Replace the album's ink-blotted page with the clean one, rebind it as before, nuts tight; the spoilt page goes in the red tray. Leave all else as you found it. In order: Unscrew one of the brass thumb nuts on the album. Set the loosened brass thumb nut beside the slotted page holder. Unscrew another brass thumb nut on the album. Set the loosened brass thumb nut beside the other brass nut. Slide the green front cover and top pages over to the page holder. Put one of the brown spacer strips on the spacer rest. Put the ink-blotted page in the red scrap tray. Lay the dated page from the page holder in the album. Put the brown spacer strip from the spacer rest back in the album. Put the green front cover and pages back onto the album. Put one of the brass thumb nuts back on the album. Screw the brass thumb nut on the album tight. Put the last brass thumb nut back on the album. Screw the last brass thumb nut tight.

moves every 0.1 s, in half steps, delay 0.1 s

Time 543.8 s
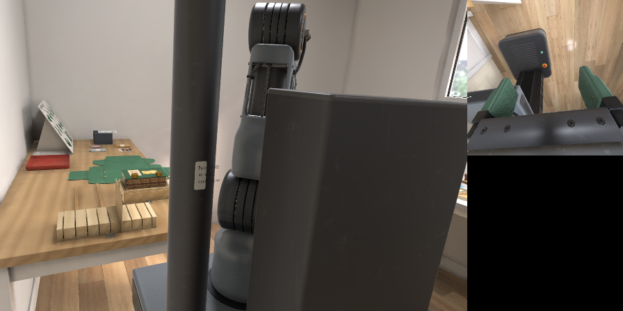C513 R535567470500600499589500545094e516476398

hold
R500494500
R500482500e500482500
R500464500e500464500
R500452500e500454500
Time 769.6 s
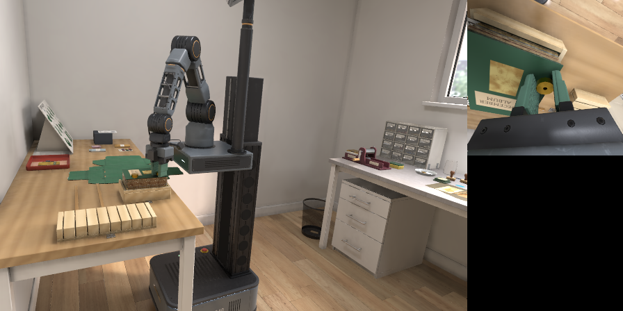C513 R433592530500600500586500450024e447470573

R499500502500592500500
R500500500500612500500
R500500500500614500500
R500500500500614500500
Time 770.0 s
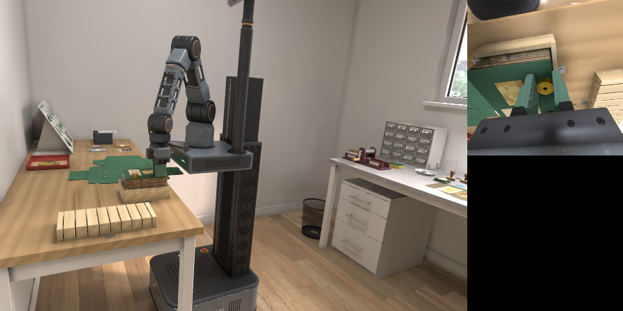C513 R433592530500600500530500404024e447470573

R500500500500614500500
R500500500500614500500
R500500500498614499500
R500500500498614499500
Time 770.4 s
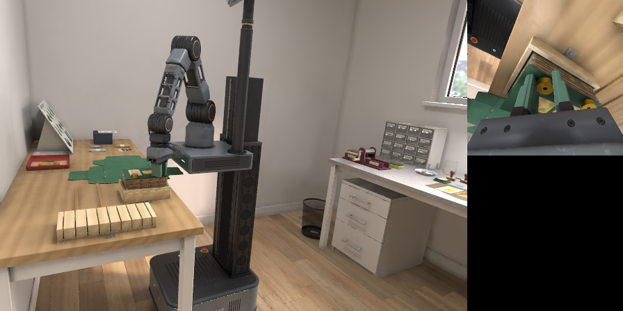C513 R433592530500600500449500414024e447470573

R500500500498614499500
R500500500500614500500
R500500500500616500500
R500500500498614499500
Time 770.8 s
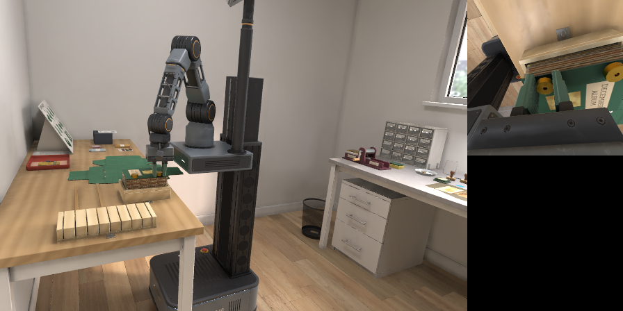C513 R433592530500600500402500480024e447470573

R500500500498614499500
R500500500498614499500
R500500500500614500500
R500500500500614500500
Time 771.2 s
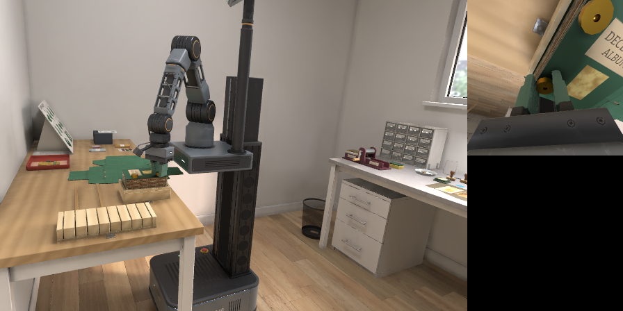C513 R433592530500600500420499559024e447470573

R500500500498616499500
R500500500498616499500
R500500500498614499500
R500500500498614499500
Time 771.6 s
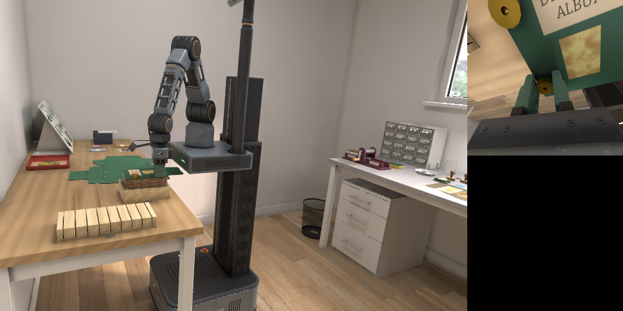C513 R433592530500600501491499600024e447470573

R500500500498614499500
R500500500498614499500
R500500500498614499500
R500500500497614500500
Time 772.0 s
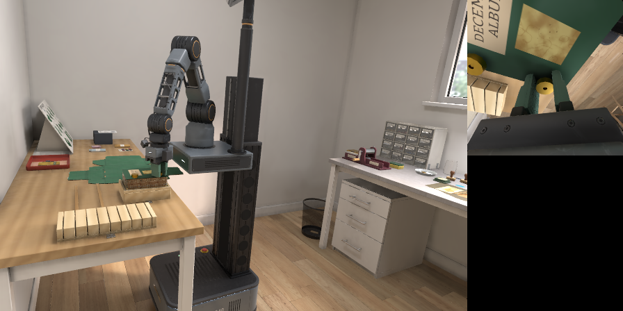C513 R433592530500600501567499574024e447470573

R500500500499616502500
R500500500500614500500
R500500500500606500510
R500500500500568500507
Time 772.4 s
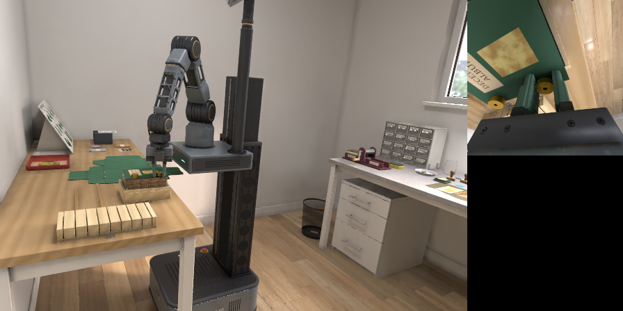C513 R433592530500600501600500501024e447470573

R500500500500526500500
hold
hold
hold
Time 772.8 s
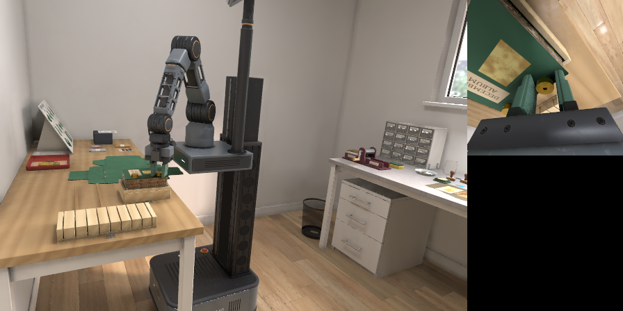C513 R433592530500600501599500490031e447470573

R500500500500492500500
R500500500499454502500
R500500500499412502500
R500500500500392500500
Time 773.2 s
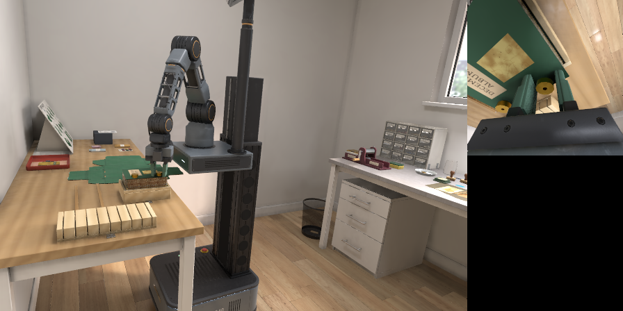C513 R433592530500600500598500522031e447470573

R500500500500388500500
R500500500500386500500
R500500500500386500500
R500500500502386501500
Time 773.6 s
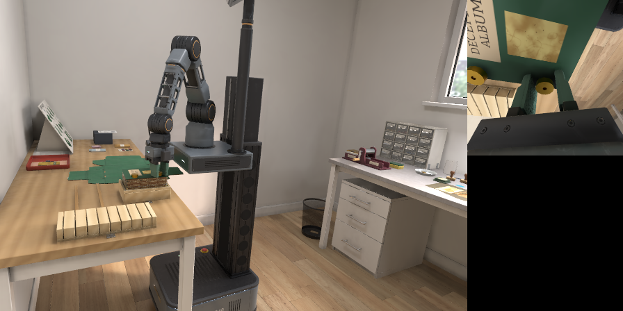C513 R433592530500600500550500587031e447470573

R499500502502386501500
R500500500500388500500
R500500500500388500500
R500500500500386500500
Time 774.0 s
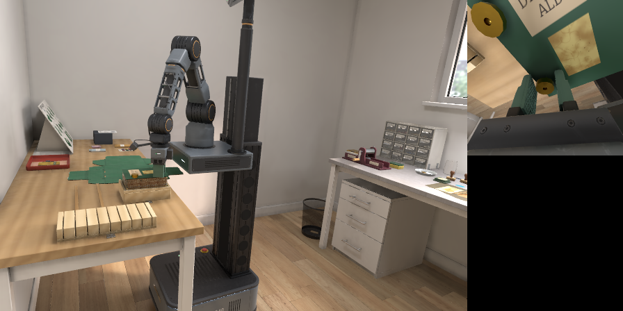C513 R433593530500600500469500595031e447470573

R500500500500386500500
R499500502500386500500
R500500500500386500500
R500500500502388501500
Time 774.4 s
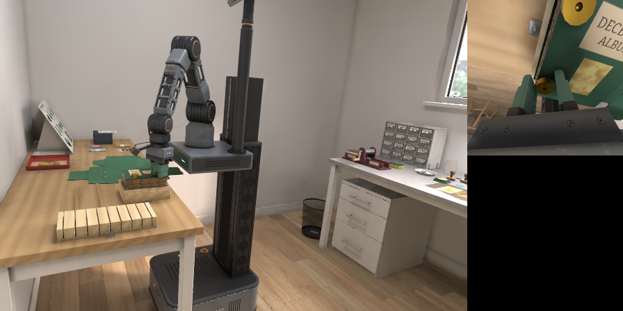C513 R433593530500600500409500541031e447470573

R500500500502386501500
R500500500500386500500
R500498500500388500500
R500498500500388500500
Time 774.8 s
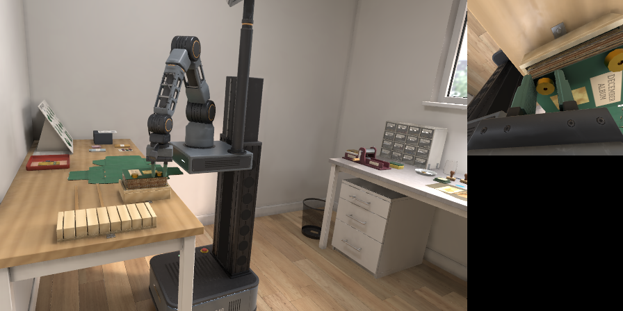C513 R433593530500600500408500461031e447470573

R500500500500386500500
R500500500500386500500
R500500500500386500500
R500500500499386502500
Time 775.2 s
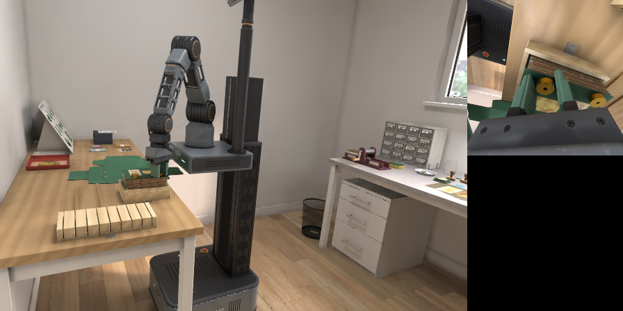C513 R433592530500600500468501405031e447470573

R499500502499386502500
R500500500500388500500
R500500500500386500500
R500500500500386500500
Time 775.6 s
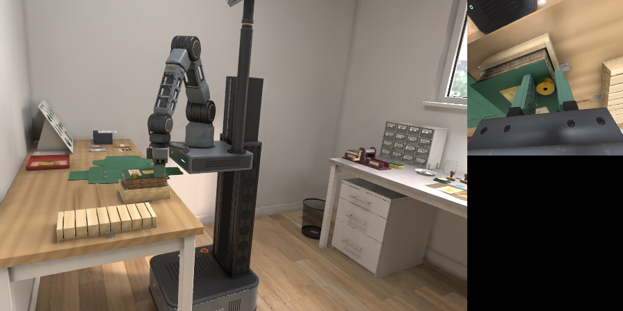C513 R433593530500600500549500413031e447470573

R500500500500394500469
R498500499500430500500
R500500500500470500500
R499500502500492500500
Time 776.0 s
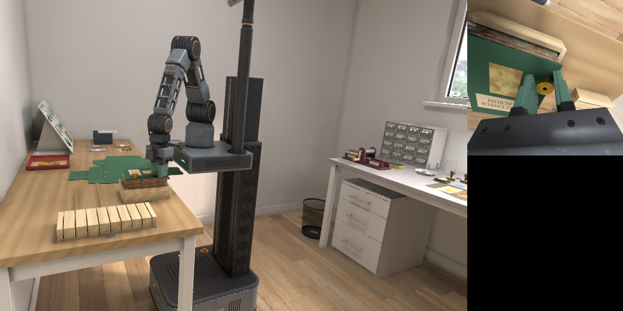C513 R433593530500600500586500449023e447470573

hold
hold
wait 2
R500500500500546500500
R500500500500592500500
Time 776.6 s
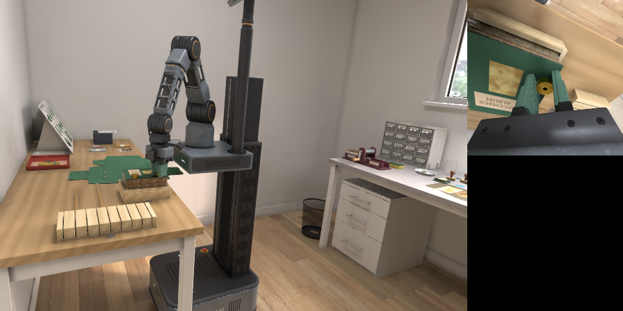C513 R433593530500600500585500447023e447470573

R500500500500612500500
R500500500500614500500
R500500500500614500500
R500500500500616500500
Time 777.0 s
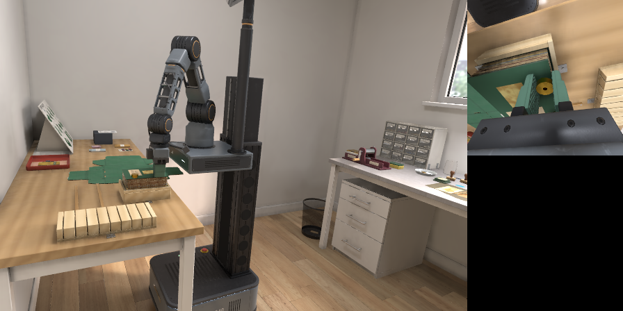C513 R433593530500600500519500402023e447470573

R500500500500614500500
R500500500500614500500
R500500500498614499500
R500500500498614499500
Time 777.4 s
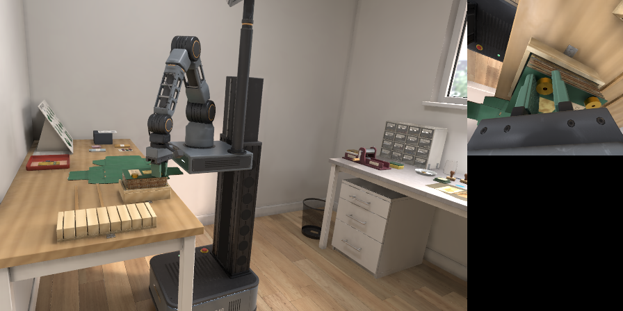C513 R433593530500600500440500420023e447470573

R500500500500614500500
R500500500500614500500
R500500500500614500500
R500500500498614499500
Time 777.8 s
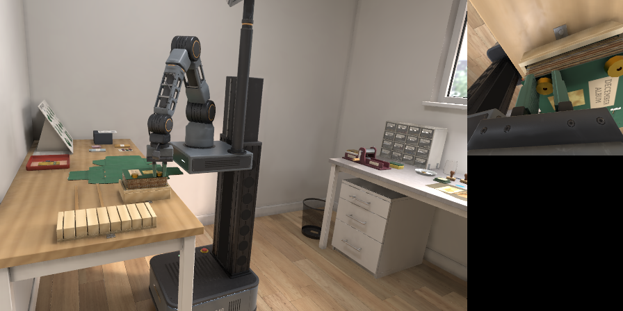C513 R433593530500600500400500491023e447470572

R500500500498614499500
R500500500498614499500
R500500500501614498500
R500500500501616498500
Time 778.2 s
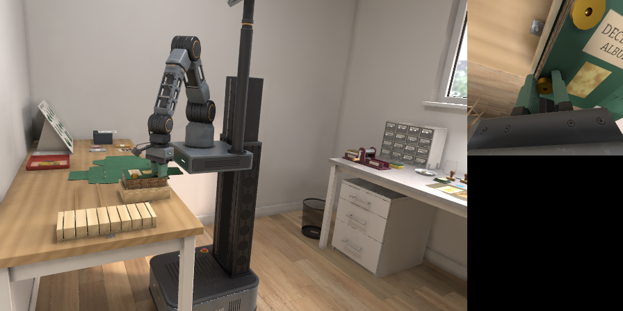C513 R433593530500600500426500568023e447470572

R500500500498614499500
R500500500500614500500
R500500500500614500500
R500500500500614500500
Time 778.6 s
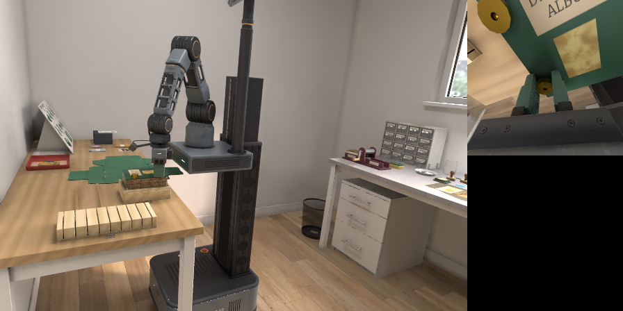C513 R433593530500600501502499600022e447470572

R500500500500614500500
R500500500498614499500
R500500500498614499500
R500500500500614500500
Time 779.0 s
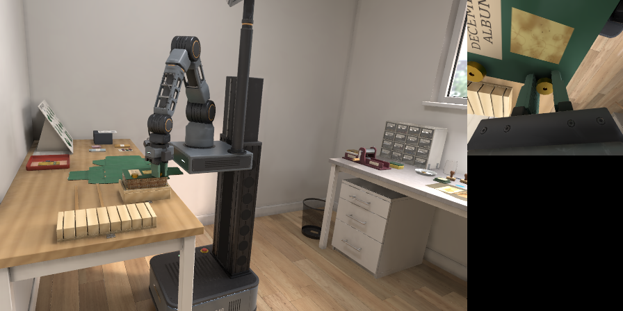C513 R433593530500600500575500566022e447470572

R500500500500614500500
R500500500500606500510
R500500500500568500508
hold
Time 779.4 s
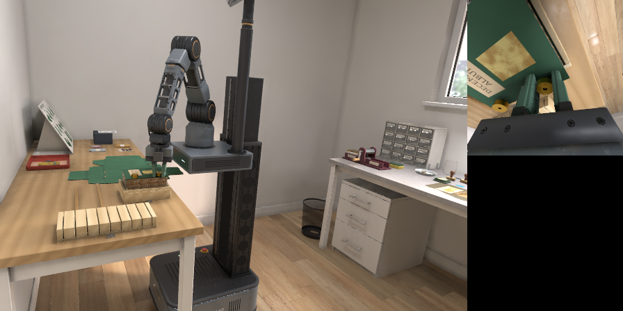C513 R433593530500600500600500494023e447470572

R500500500500504500500
R500500500500492500500
R500498500500454500500
R500498500500412500500
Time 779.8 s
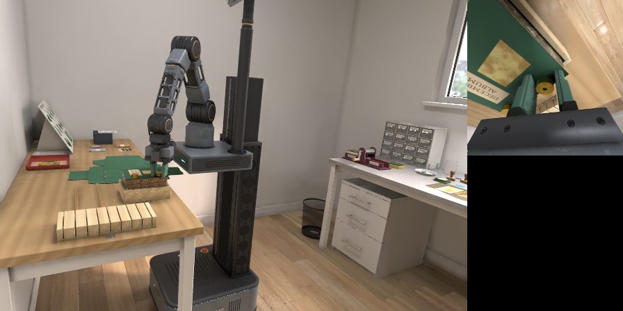C513 R433593530500600500600500495030e447470572

R500500500500390500500
R499500502500386500500
R499500502500386500500
R500500500500388500500
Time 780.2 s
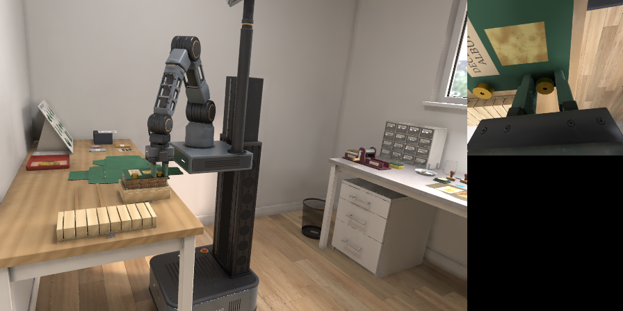C513 R433593530500600500574500567030e447470573

R500500500500386500500
R500500500500386500500
R500500500500386500500
R500500500499388502500
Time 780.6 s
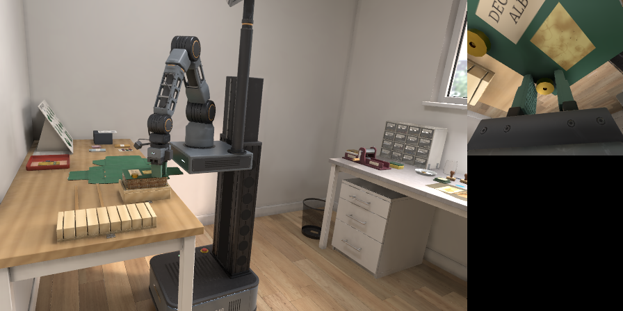C513 R433593530500600500499500600030e447470572

R500500500499388502500
R500500500502386501500
R500500500502386501500
R500500500500386500500
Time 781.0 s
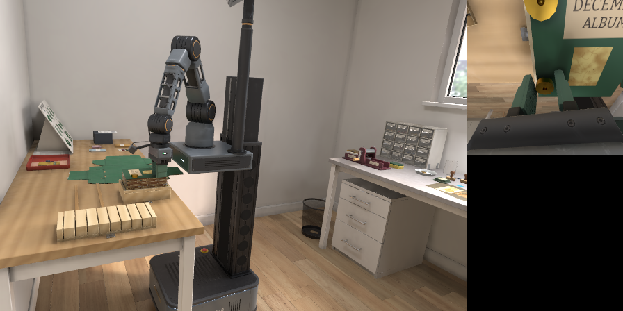C513 R433593530500600500426500567030e447470572

R500500500500386500500
R500500500500388500500
R500500500500388500500
R500500500500386500500
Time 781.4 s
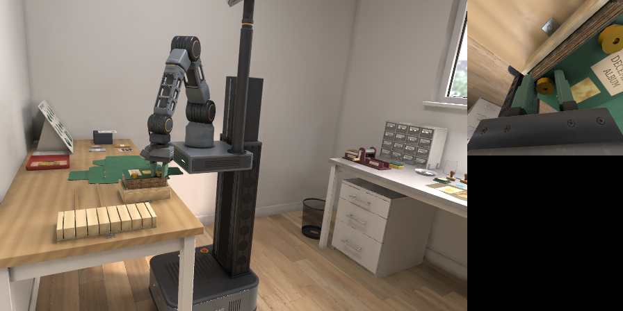C513 R433593530500600500400500491030e447470572

R500500500502386501500
R500500500500388503500
R500500500500386500500
R499498502500386500500
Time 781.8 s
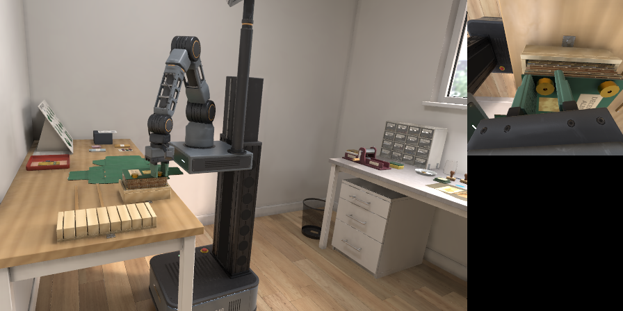C513 R433593530500600500440500420030e447470572

R497500500500386500500
R500500500500386500500
R500500500500386500500
R500500500500386500500
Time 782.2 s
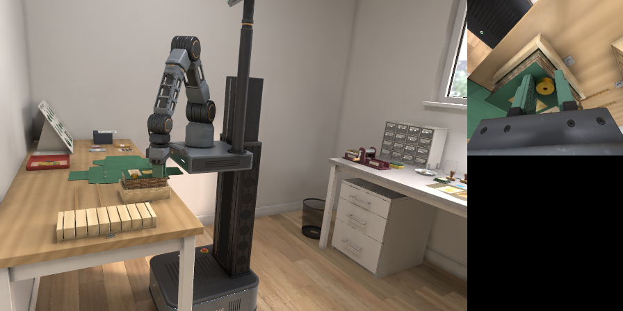C513 R433593530500600500519500402030e447470572

R500500500500388500500
R500500500500394500470
R500500500499430502500
R500500500499470502500
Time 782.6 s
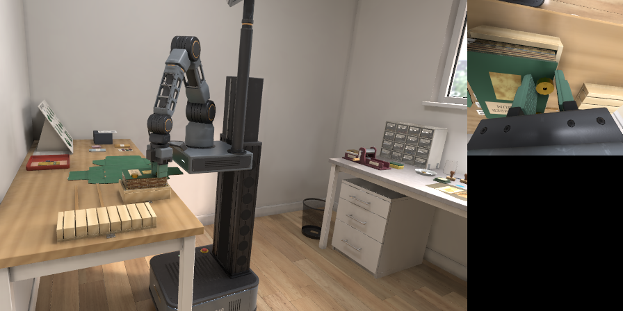C513 R433593530500600500583500444029e447470572

R500500500500492500500
hold
R500500500500500500500
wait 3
R500500500500546500500
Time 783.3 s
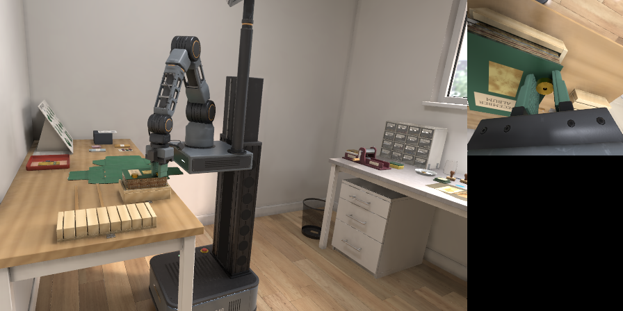C513 R433593530500600500586500450023e447470572

R500500500500592500500
R500500500500610500500
R500500500498612499500
R500500500498614499500
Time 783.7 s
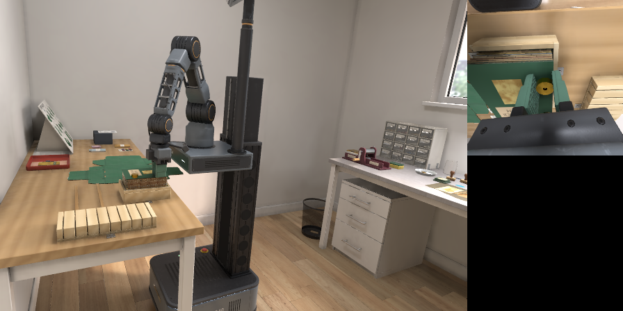C513 R433593530500600500540501408023e447470572

R500500500498612499500
R500500500498612499500
R500500500498614499500
R500500500498614499500
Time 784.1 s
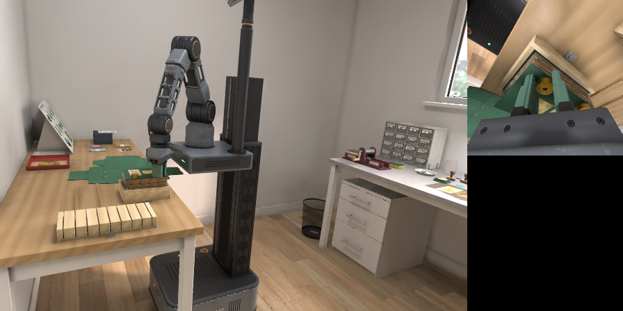C513 R433593530500600501460500408023e447470572

R500500500498614499500
R500500500498612499500
R500500500498612499500
R500500500500614500500
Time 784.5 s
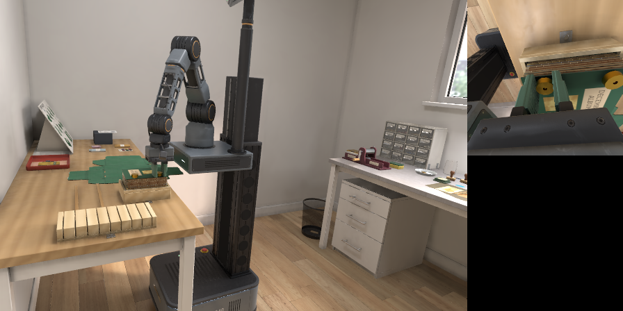C513 R433593530500600500406500467023e447470572

R500500500498614499500
R500500500498614499500
R500500500498614499500
R500500500498614499500
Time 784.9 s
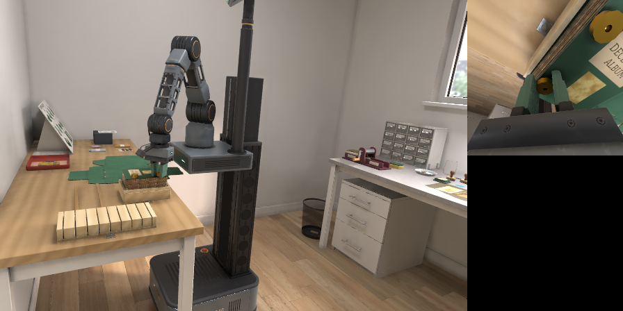C513 R433593530500600500412500548023e447470572

R500500500498614499500
R500500500498614499500
R500500500498612499500
R500500500498612499500
